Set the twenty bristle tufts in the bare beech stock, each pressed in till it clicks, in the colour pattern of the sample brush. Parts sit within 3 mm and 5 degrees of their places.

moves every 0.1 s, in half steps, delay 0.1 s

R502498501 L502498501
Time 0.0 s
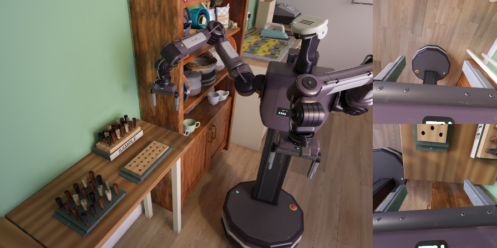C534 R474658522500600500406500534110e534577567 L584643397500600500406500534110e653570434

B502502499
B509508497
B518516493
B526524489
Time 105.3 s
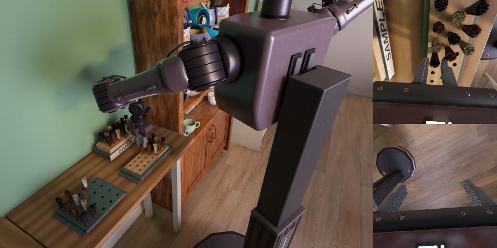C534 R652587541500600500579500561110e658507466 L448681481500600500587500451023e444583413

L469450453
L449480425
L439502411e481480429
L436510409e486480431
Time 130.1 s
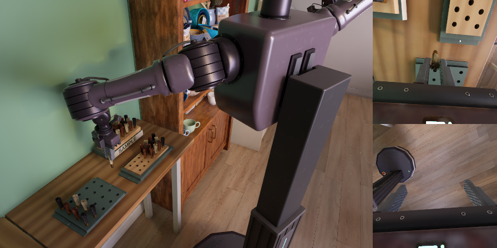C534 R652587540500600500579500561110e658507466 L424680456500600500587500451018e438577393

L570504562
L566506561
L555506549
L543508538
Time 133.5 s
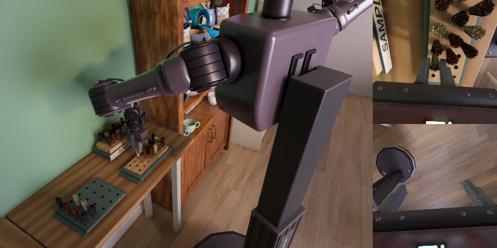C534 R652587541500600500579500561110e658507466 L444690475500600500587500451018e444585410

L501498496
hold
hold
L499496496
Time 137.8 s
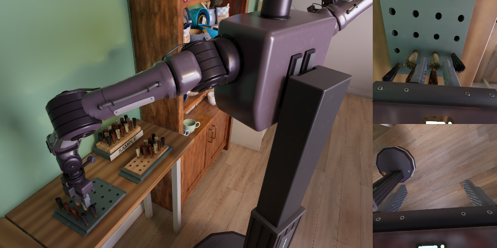C534 R652587540500600500579500561110e658507466 L406692402500600500587500451029e442569363

hold
L500500500
hold
hold
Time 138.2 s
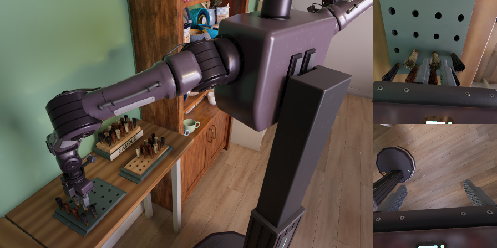C534 R652587540500600500579500561110e658507466 L406692402500600500587500451018e442570363

hold
L502496499
L502480499
L502462499
L511446511
L524438529
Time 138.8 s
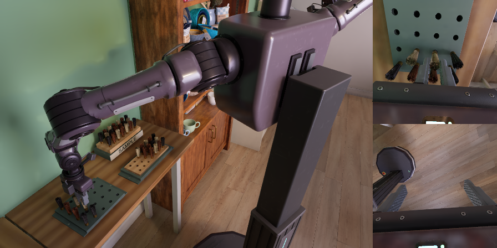C534 R652587540500600500579500561110e658507466 L406686403500600500587500451018e443566360

L543458553
L557484574
L566498584e487512535
L565502586
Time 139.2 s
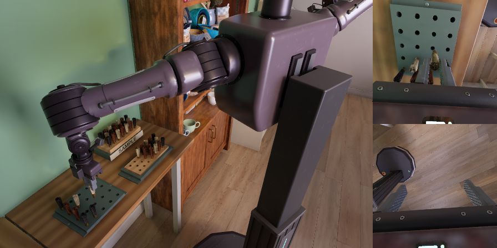C534 R652587540500600500579500561110e658507467 L417679416500600500587500451018e441566363

L564502584
L565502582
L565500580
L565500582
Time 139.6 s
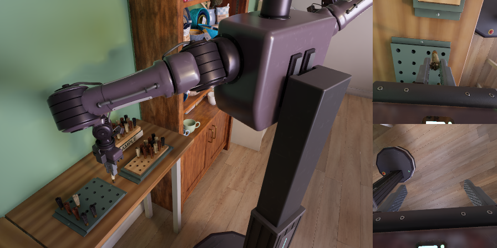C534 R652587540500600500579500561110e658507466 L431680435500600500587500451018e439572374

L565500582
L564502582
L561504581e502526578
L560504575
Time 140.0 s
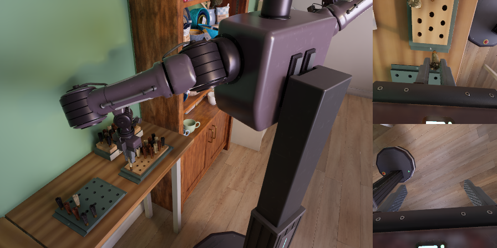C534 R652587540500600500579500561110e658507466 L445680453500600500587500451018e439578390

L550506561
L540508549
L525510531
L514512515
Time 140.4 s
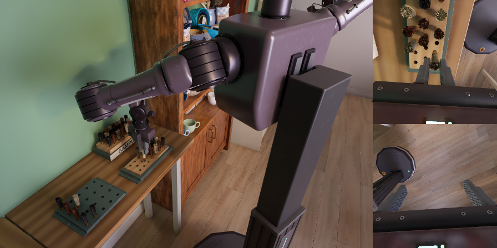C534 R652587541500600500579500561110e658507466 L455682467500600500587500451018e441583401

L505508505
hold
hold
hold
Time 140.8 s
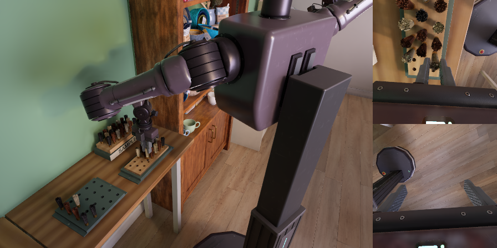C534 R652587540500600500579500561110e658507466 L457683468500600500587500451018e442584402

hold
hold
L498500494
hold
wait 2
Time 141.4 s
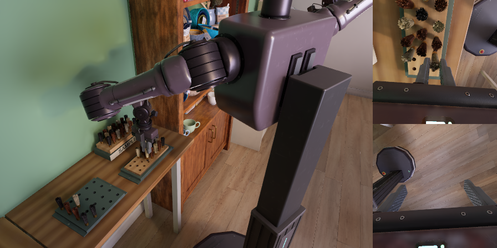C534 R652587540500600500579500561110e658507466 L456684468500600500587500451018e442583402

hold
L502500499
L504504499
L502506499
L501508498
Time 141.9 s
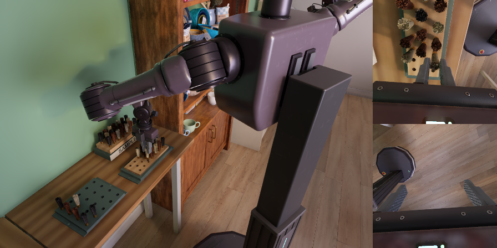C534 R652587540500600500579500561110e658507466 L457684468500600500587500451018e442584403

L499510498
L499514498
L499516498
L499518496
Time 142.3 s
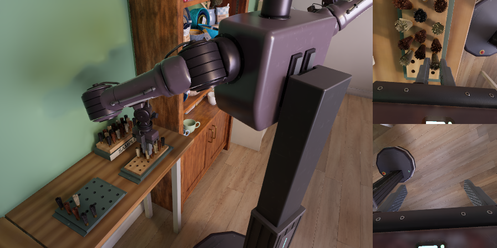C534 R652587540500600500579500561110e658507466 L457687468500600500587500451018e443585403

L499520498
L499522496
L501524496
hold
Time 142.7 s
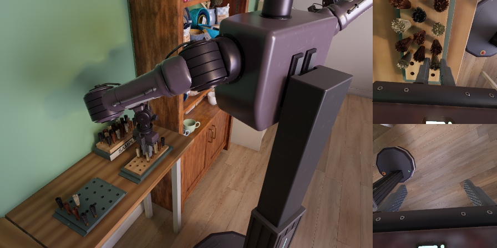C534 R653587540500600500579500561110e658507466 L457689468499600500587501451019e443586404

L501518496
hold
L501514496
L501506496
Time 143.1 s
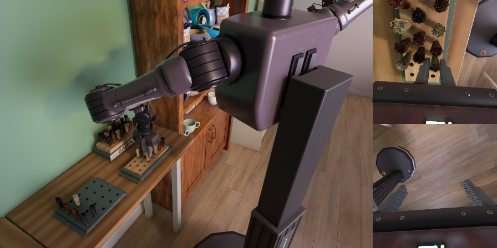C534 R652587540500600500579500561110e658507467 L457690468500600500587500451018e443586404

L501500496500500500510
L501500496500500500505
hold
hold
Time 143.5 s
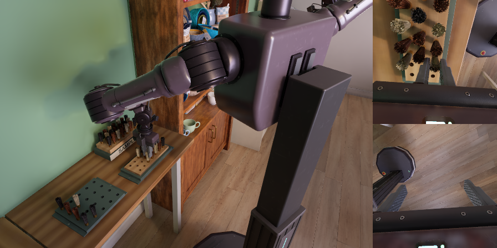C534 R652587541500600500579500561110e658507466 L457690468500600500587500451022e443586403

L499498496
hold
L499496498
L499482498
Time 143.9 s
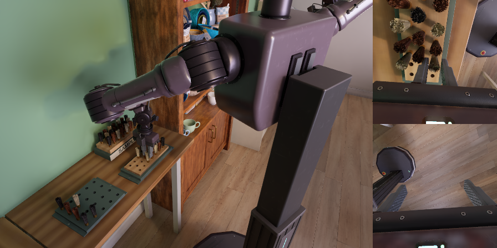C534 R652587540500600500579500561110e658507466 L457690468500600500587500451023e443586403

L499464496
L498442492
L493432483500500500506e483466482
L478446458
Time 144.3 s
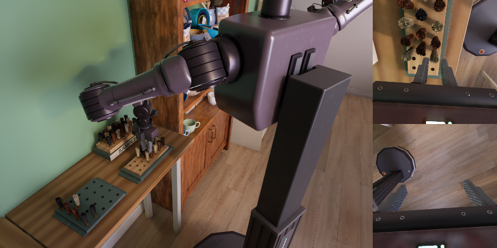C534 R652587541500600500579500561110e658507466 L456678467499600500587501451023e440581400

L463468433
L453490417
L449504412
L451508412
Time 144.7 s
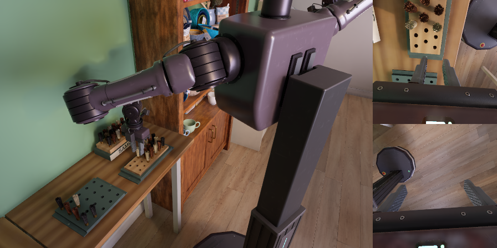C534 R652587540500600500579500561110e658507466 L447675450499600500587501451029e438575383

L452508414
L452508414
L452508414
L454508413
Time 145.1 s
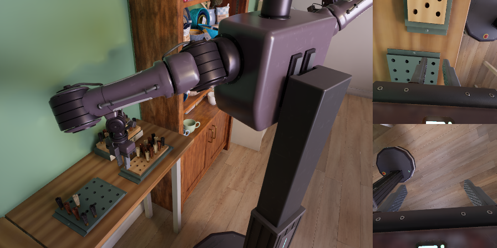C534 R652587540500600500579500561110e658507466 L436677432500600500587500451029e440569368

L452508414
L451508412
L452510414
L455514417
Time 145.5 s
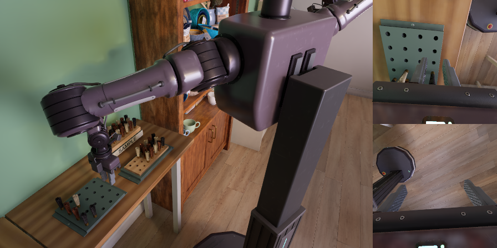C534 R652587540500600500579500561110e658507466 L425679413500600500587500451029e444563357

L456516421
L464520435
L474522451
L483522469
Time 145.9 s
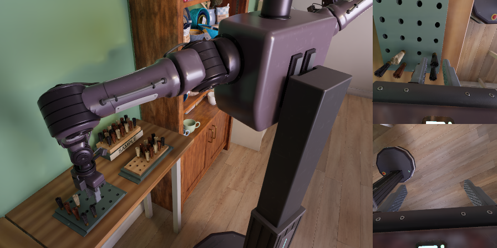C534 R652587540500600500579500561110e658507467 L417683398500600500587500451029e445561353

L494518485
L501510496
L501502498
hold
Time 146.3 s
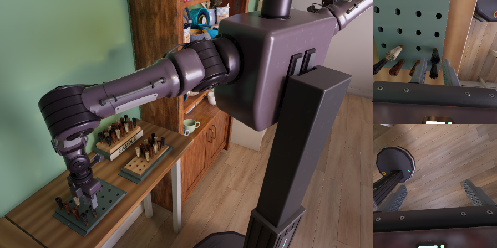C534 R652587540500600500579500561110e658507467 L416686397500600500587500451029e445562354

hold
hold
hold
L502500501
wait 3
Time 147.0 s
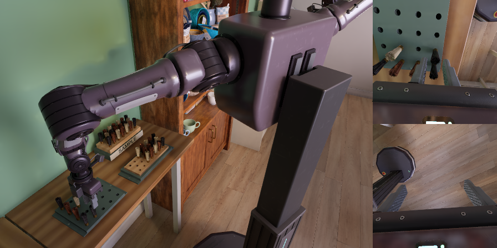C534 R652587540500600500579500561110e658507467 L416686397500600500587500451029e445562354

L501512498
L503526495
L503526495
L499518498
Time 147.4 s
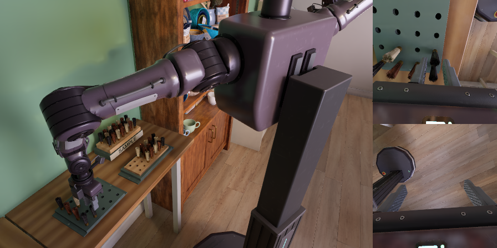C534 R652587540500600500579500561110e658507466 L416690396500600500587500451029e445565356

L500510500
L502504499
L501500498
hold
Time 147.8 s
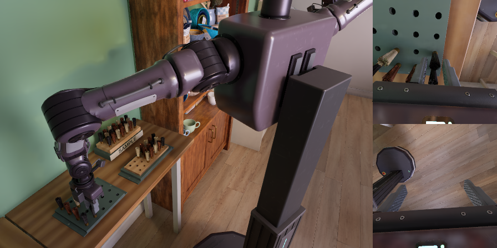C534 R652587540500600500579500561110e658507466 L416692396500600500587500451029e444565356

L501500498500500500471
hold
hold
hold
hold
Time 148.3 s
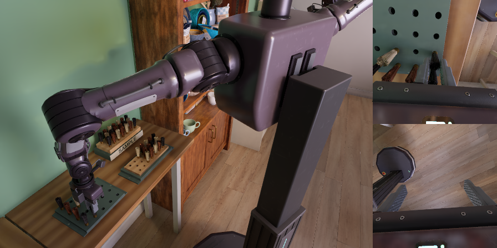C534 R652587540500600500579500561110e658507466 L416692396500600500587500451018e444566357

hold
L502488499
L502472499
L503454505
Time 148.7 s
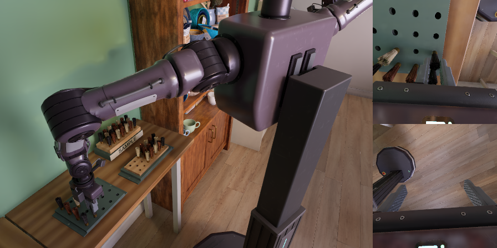C534 R652587540500600500579500561110e658507466 L416689396500600500587500451018e445564355

L511440518
L522446542
L533472570
L540492589e480522541
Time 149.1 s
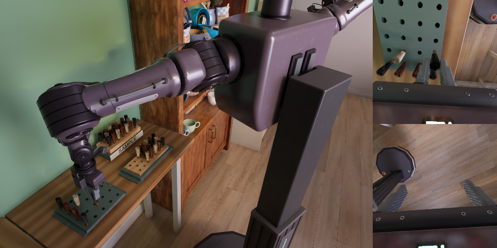C534 R652587540500600500579500561110e658507467 L420679406499600500587501451018e445562354

L541500592
L541500592
L545502589
L543500590
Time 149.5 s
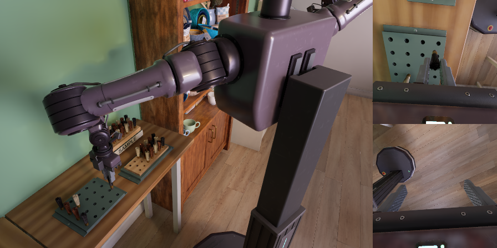C534 R652587541500600500579500561110e658507466 L430680427500600500587500451018e440568366

L543500590
L543502590
L543502590
L543502590
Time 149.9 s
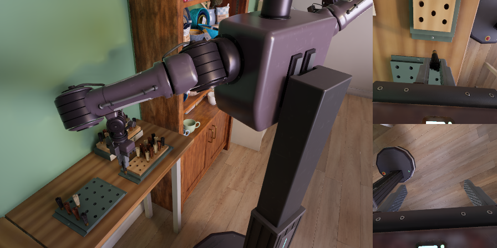C534 R652587540500600500579500561110e658507466 L439680447500600500587500451018e439576382

L540504587
L535506577e506520577
L529506561
L522508542
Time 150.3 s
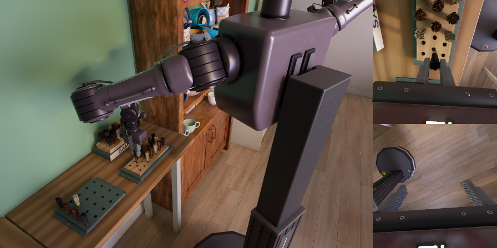C534 R652587541500600500579500561110e658507466 L447681465500600500587500451018e440581398

L513512524
L507510511
hold
hold
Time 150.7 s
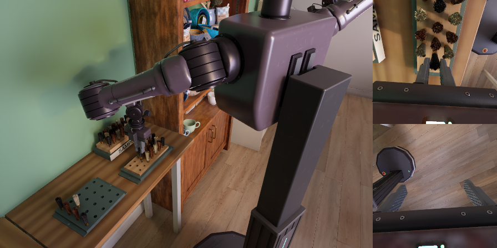C534 R652587540500600500579500561110e658507466 L449683468500600500587500451018e441582402

hold
hold
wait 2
L497500497
hold
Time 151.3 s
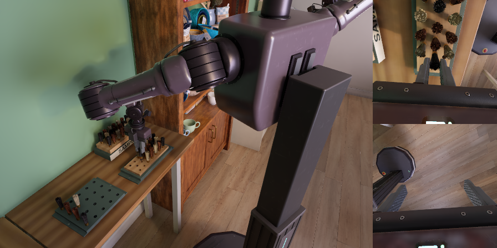C534 R652587541500600500579500561110e658507466 L449683468500600500587500451018e441582402

hold
hold
L499504496
L499512496
L501514496
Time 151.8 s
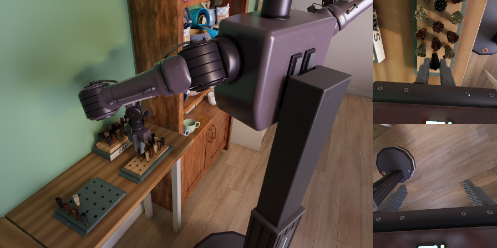C534 R652587540500600500579500561110e658507466 L448685468500600500587500451018e441583402

L499514496
L499516496
L501518498
L499522498
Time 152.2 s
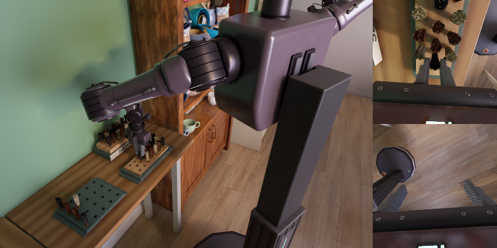C534 R652587540500600500579500561110e658507466 L449689468500600500587500451018e442585402

L499522496
L501522496
hold
hold
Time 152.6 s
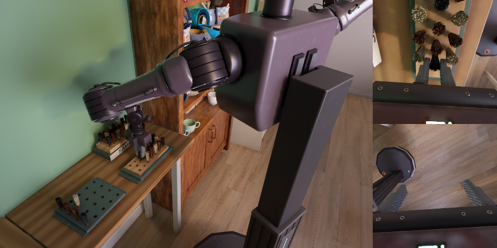C534 R652587540500600500579500561110e658507466 L448690468499600501587501451018e443585403

hold
L500508494
L500500494500500500510
L500498494500500500505
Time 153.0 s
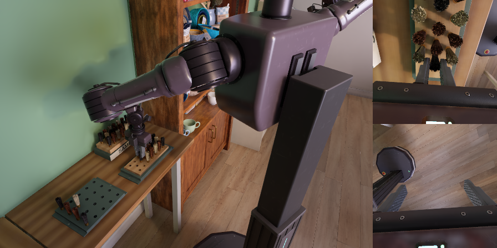C534 R652587541500600500579500561110e658507466 L448690468500600500587501451018e442585403

hold
hold
hold
L499498498
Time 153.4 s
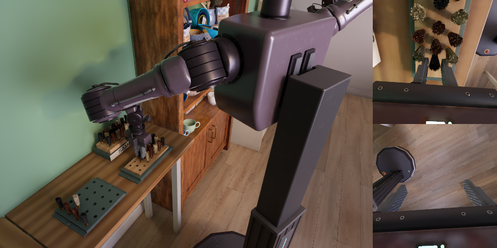C534 R652587540500600500579500561110e658507466 L449690468499600500587501451023e442585402

L500496500
L500480500
L499462498
L496438493
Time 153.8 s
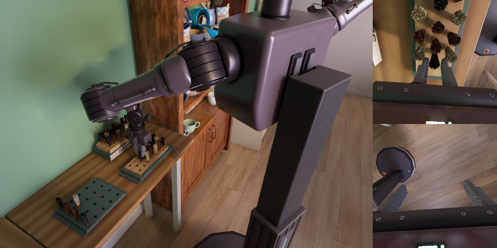C534 R652587541500600500579500561110e658507466 L448685468499600500587501451023e442583401

L493426483500500500506
L477438461
L461460434e484462442
L449486416
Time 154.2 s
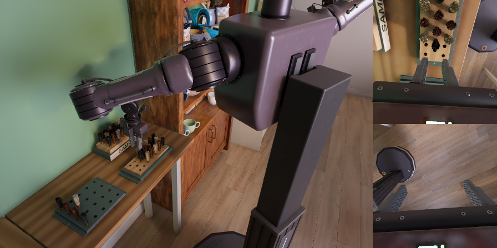C534 R652587541500600500579500561110e658507466 L444672460499600500587501451029e438576391

L445506411
L443516410
L443516410
L445516409
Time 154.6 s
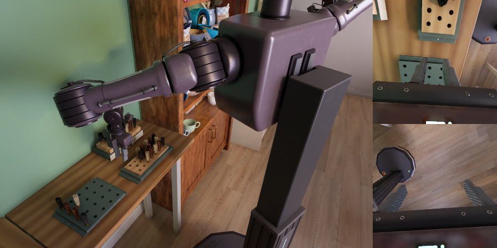C534 R652587540500600500579500561110e658507466 L431675441499600500587501451029e438571375

L445514409
L445514409
L445514409
L445516411
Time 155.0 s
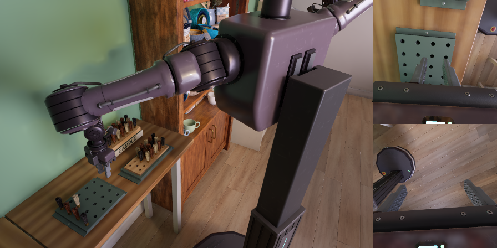C534 R652587540500600500579500561110e658507466 L419678421500600500587501451029e441567364

L445516411
L448516413
L449516418
L459516430
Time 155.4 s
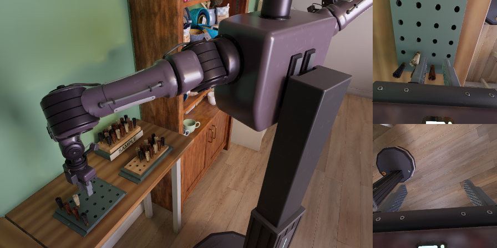C534 R652587540500600500579500561110e658507466 L406682402500600500587500451029e443564358

L469516446
L480514464
L488512480
L495508491
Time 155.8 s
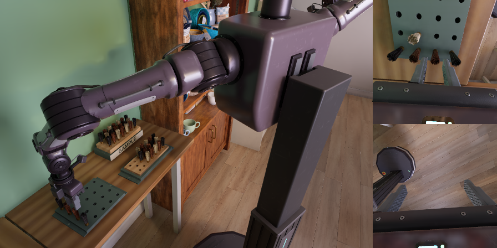C534 R652587540500600500579500561110e658507466 L401686393500600500587500451029e443565358

hold
hold
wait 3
L502498501
hold
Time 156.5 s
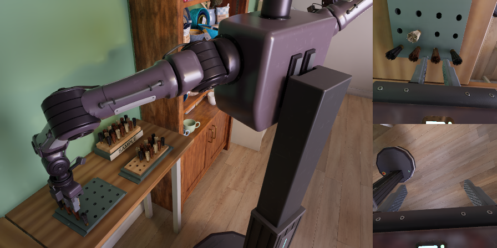C534 R652587540500600500579500561110e658507466 L401686393499600500587501451029e443565358

hold
L502500499
hold
L503502497
L503512497
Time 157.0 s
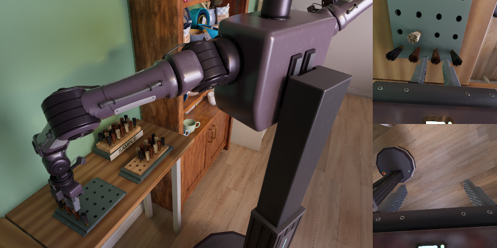C534 R652587540500600500579500561110e658507466 L401686394499600500587501451029e443566358

L503524497
L501526498
L501518496
L501510498
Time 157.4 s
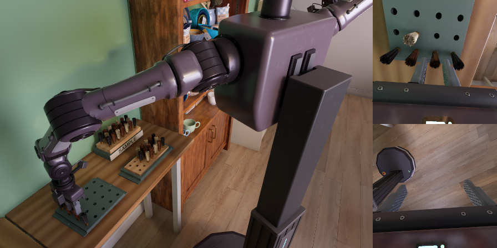C534 R652587540500600500579500561110e658507466 L401691393500600500587501451029e443568360

L501504498
hold
hold
L502498499500500500471
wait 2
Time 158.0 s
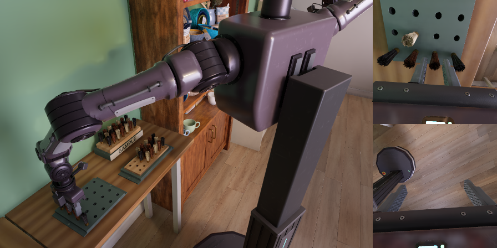C534 R652587540500600500579500561110e658507466 L401692393500600500587500451029e443569361

hold
hold
hold
L501490498
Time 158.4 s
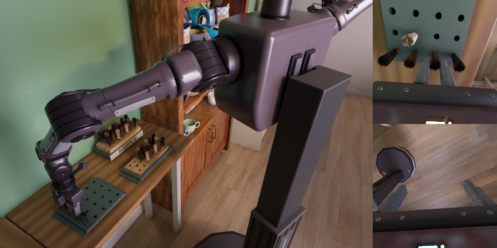C534 R652587540500600500579500561110e658507466 L401692393500600500587500451018e443569361

L501472498
L506452507
L514438523
L527446547
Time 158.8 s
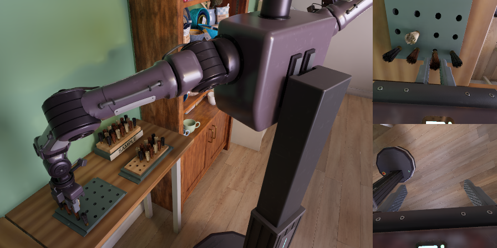C534 R652587540500600500579500561110e658507466 L402685395499600500587501451018e444564357

L541472574e490498517
L548494593
L549500599
L551502596
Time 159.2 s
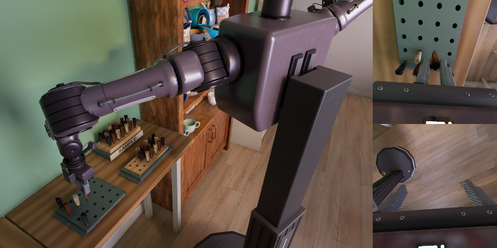C534 R652587540500600500579500561110e658507467 L411679412499600500587501451018e442565362

L552500594
L552500594
L552500592
L550500594
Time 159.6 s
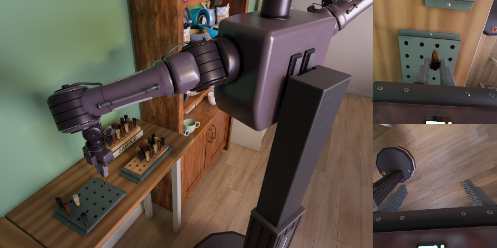C534 R652587540500600500579500561110e658507466 L422680433499600500587501451018e439572374

L550502594e494526576
L550504592e497524582
L547504589
L542504578
